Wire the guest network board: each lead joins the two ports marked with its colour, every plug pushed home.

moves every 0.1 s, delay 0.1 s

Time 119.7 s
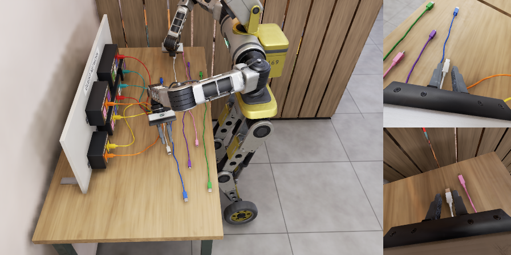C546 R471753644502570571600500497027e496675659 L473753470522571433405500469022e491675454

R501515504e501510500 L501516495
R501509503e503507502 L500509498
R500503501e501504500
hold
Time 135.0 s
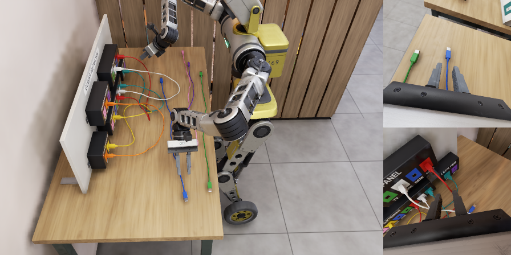C546 R443715577443571541559500581026e474652623 L492746427508571430401500488026e530671420

R518524514500519500500e494502484 L501500492500498500500
R515525510500519500500e492509484 L501500492500498500500
R514528507500520500500e491514482 L501500492500498500500
R513528504500520500500e492511479 L500500493500498500500
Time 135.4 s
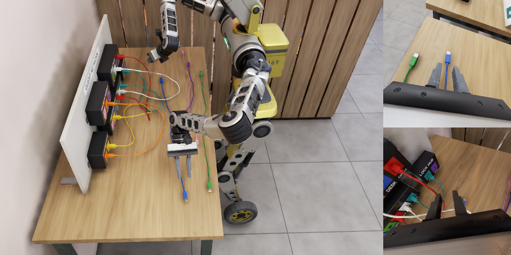C546 R450726582457571556580500561026e471655616 L492746423510571430401500485026e532672419

R512528502500519500500e493513481 L500500493500498500500
R510528502500519500500e493519485 L500500494500498500500
R509527502500518500500 L500500495
R508524501500518500500 L500500496500499500500
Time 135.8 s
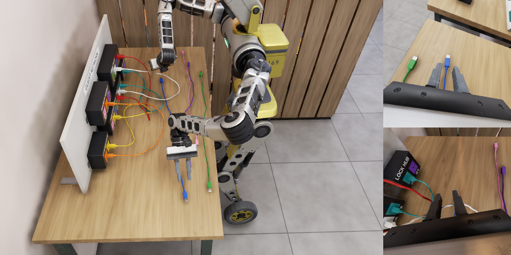C546 R454737583473570565592500538026e468663609 L492746421512571430401500483026e534671418

R506520501500516500500 L501500496
R504516501500513500500 L500500497500499500500
R503511500500509500500 L500500498
L500500499
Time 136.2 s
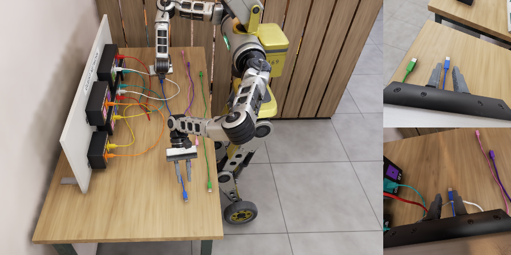C546 R457745584488570570599500517026e467669606 L493746419513571431402500481026e534672418

R500500500499501500500
hold
hold
hold
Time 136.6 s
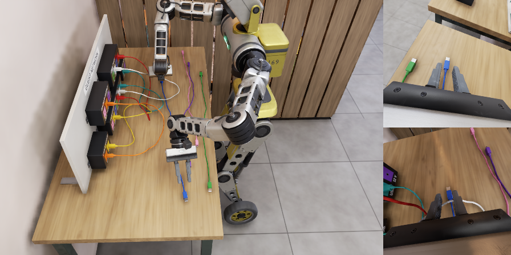C546 R457745584490571570599500515026e467669607 L493746419513571431402500481026e534672418

R501502505500498500500 L500503498
R501505510500497500500 L500507496
R500511511 L500510494500499500500e502508499
R499516509 L500512492e503510498
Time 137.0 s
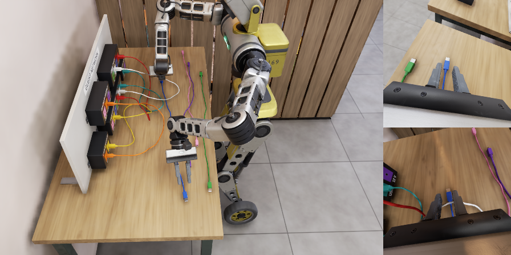C546 R457747586488571569598500517026e467670609 L493748418513571431402500481026e534673418

R499519505 L500513491e502508499
R500519501 L500514492
R501516498 L501514494
R500512497 L501512496
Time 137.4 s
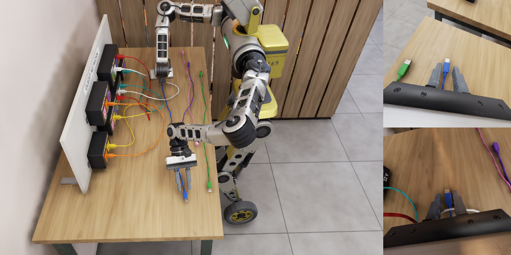C546 R457756588488571570598500517026e467675609 L493754414514571431402500481026e535676418

R500507498 L501509497
L500507497
R500500500 L500504498
hold
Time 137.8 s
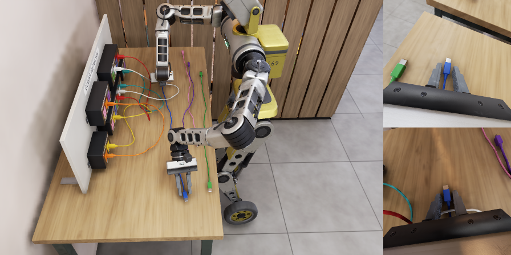C546 R457758587488571570598500517026e467677608 L493757413514571431402500481026e534677418

L500500500500499500500
R500500500500500500474 L500500500500499500474
hold
hold
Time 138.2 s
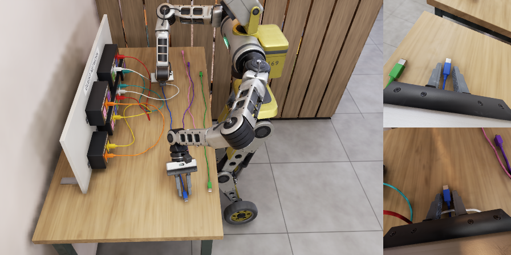C546 R457757587488571570598500517014e467677608 L493758413514571431402500480014e534677418

hold
hold
R500496500 L500496501
R500491499 L500491502
R500484498 L500484502
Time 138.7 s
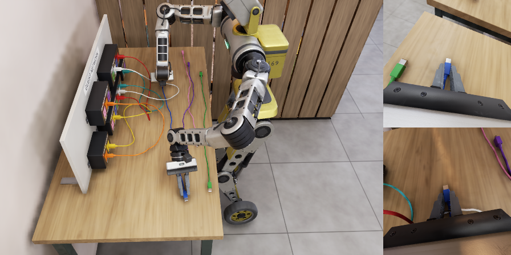C546 R457755587488571569598500518014e467675608 L493755414514571431402500480014e535676418

R501481497e500486498 L499481502
R501483497e500490499 L499484503e507498498
R500489498e500493499 L500489502
R500495500 L501495500
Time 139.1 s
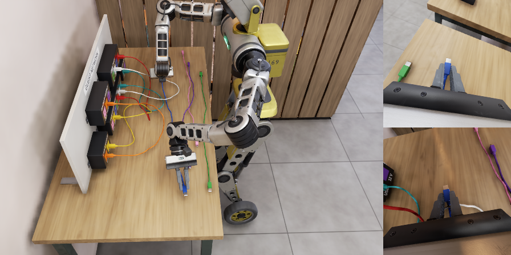C546 R457749586488571570598500517014e467671608 L493749414515571431402500480014e537675417

hold
hold
hold
R497497500500498500500 L497498507500503500500
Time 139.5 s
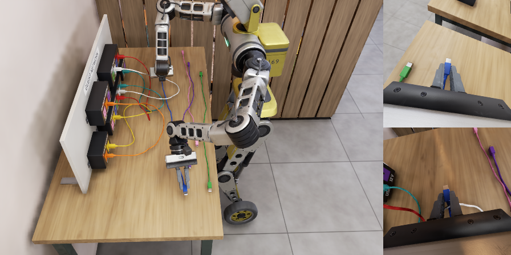C546 R457748586488571570598500518014e467670608 L493749414514571431402500480014e537674417

R493493500500495500500 L494496515500506500500
R489490500500493500500 L492494523500509500500
R486488499500492500500 L490493528500511500500
R483485499500490500500 L489492533500513500500
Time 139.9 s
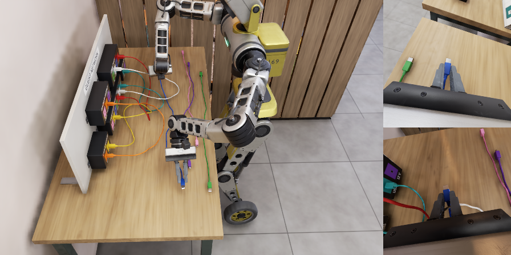C546 R453745586481571568596500527014e467667609 L489746423505571429400500492014e533674418

R481483499500489500500 L488491537500514500500
R480481499500488500500 L487489542500515500500
R479479499500487500500 L487488545500517500500
R478478499500486500500 L487487548500518500500
